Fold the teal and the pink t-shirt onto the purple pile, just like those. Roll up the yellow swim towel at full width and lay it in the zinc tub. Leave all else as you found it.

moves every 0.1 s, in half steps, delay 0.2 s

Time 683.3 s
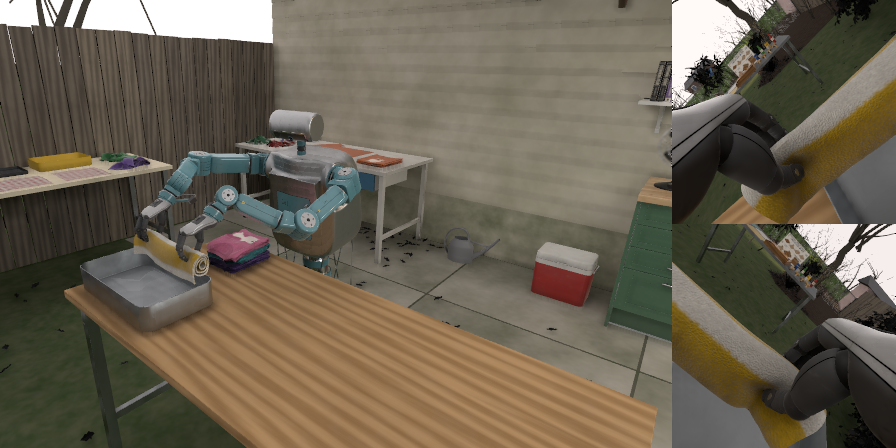C521 R341645602488598483441479422020t518531623i520566625m504566625e355601704 L385645566487598484564521574018t516468624i522435625m504435625e471633610

B500475500
B501482500
B501488500
hold
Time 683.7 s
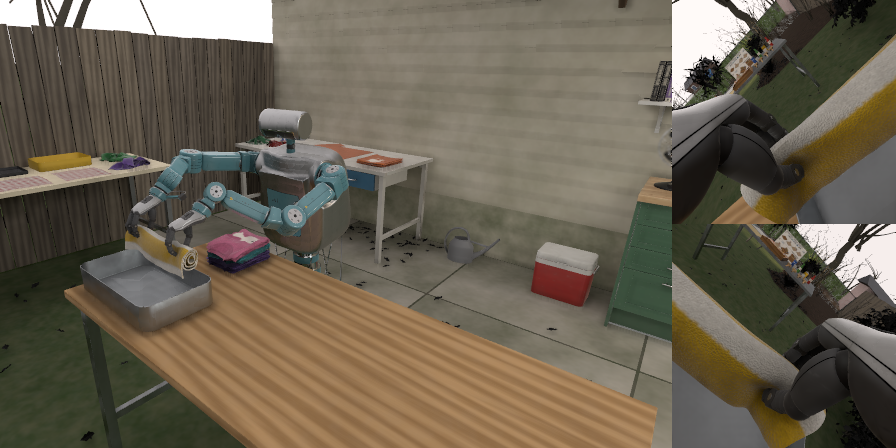C521 R330645611488598483442479422020t518531623i520566625m504566625e346601711 L375645575487598484564521574018t516468624i522435625m504435625e462633617

hold
hold
hold
hold
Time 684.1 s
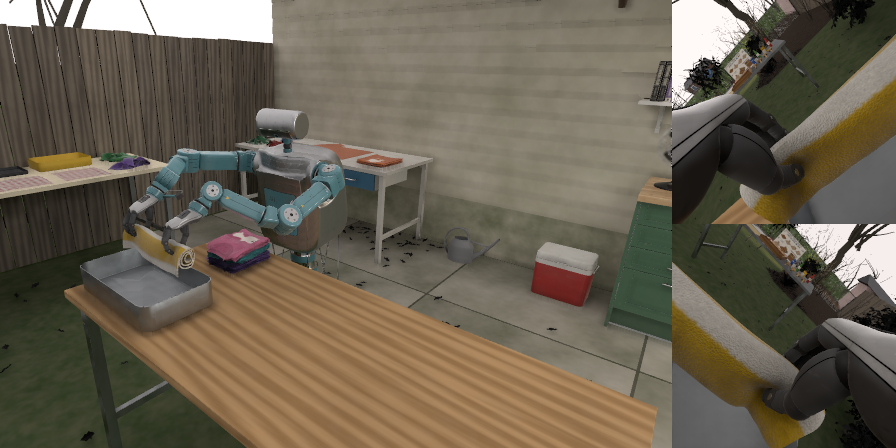C521 R329645611488598483442479422020t518531623i520566625m504566625e345601712 L374645575487598484564521574018t516468624i522435625m504435625e461633618

hold
hold
hold
hold
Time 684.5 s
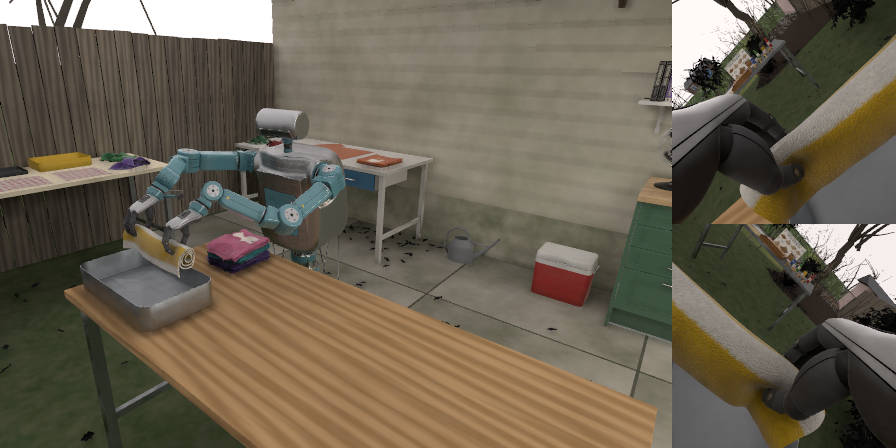C521 R329645611488598483442479422020t518531623i520566625m504566625e345601712 L374645575487598484564521574018t516468624i522435625m504435625e461633618

hold
hold
hold
hold
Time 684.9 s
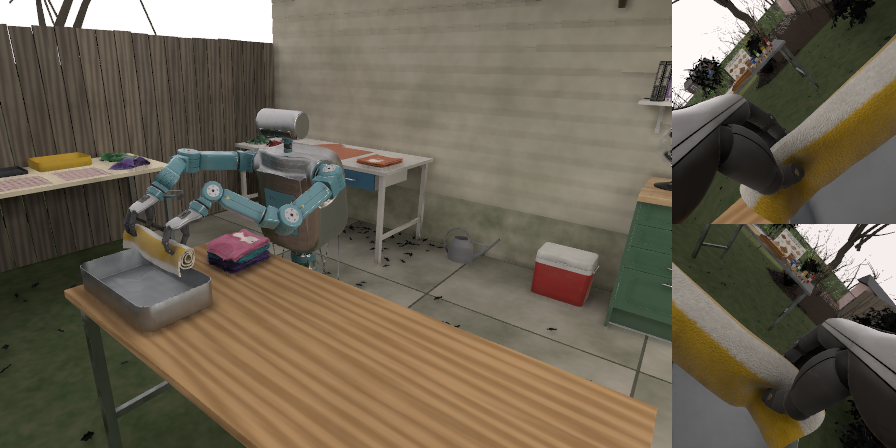C521 R329645611488598483442479422020t518531623i520566625m504566625e345601712 L374645575487598484564521574018t516468624i522435625m504435625e461633618

hold
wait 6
R499504502 L499504502
R498510506 L498510506
R497520512 L495518509
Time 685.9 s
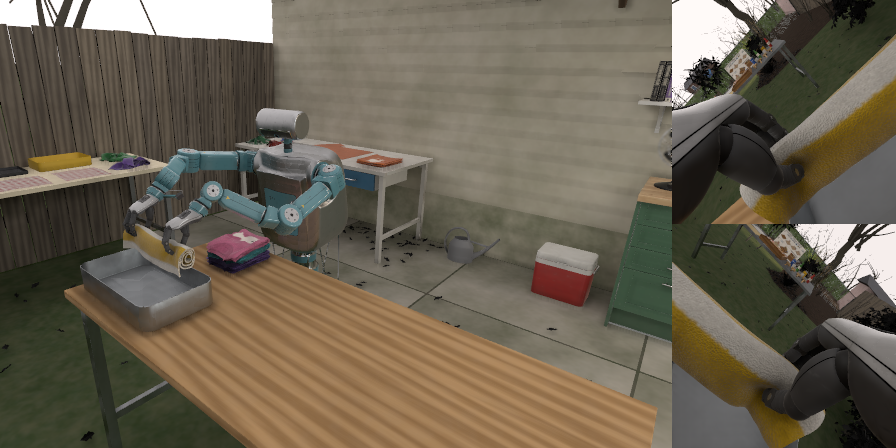C521 R329645611488598483442479422020t518531623i520566625m504566625e345601712 L374645575487598484564521574018t516468624i522435625m504435625e461633618

R494526515500502500500 L492524512
R494530515 L492530512500502500500
R494534515 L494534513
R496536513 L494534513
